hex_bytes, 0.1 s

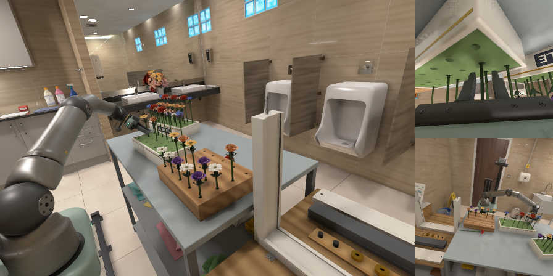R -381 340 1091, 74 67 7, -9 0 100, 28. Base. Camera 566, -4 35 93, 99 10 0

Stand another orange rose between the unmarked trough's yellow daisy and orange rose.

7FE8017CA800800800BF8800800800
